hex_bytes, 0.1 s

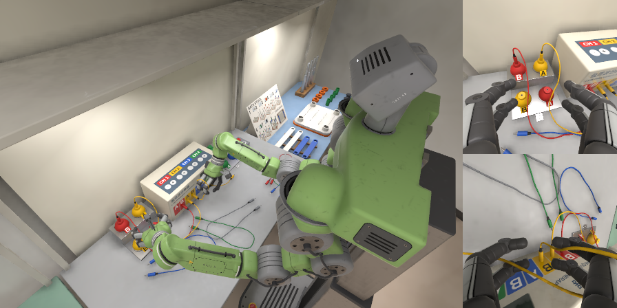R -83 876 682, -28 87 -40, -53 -49 -69, 34, tips 19 -25 130, 18 25 131, -18 25 130, -18 -24 130. L -283 815 465, -51 58 64, 77 -2 64, 77, tips 18 47 147, 18 -46 147, -18 -46 147, -18 47 147. Base. Camera 977, 2 68 73, 100 -3 0

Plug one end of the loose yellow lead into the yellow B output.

800800800800800800B868007EE7FA8008198008008148008007E67FF800800800800800800635800800800800800800800800800800800800800800800
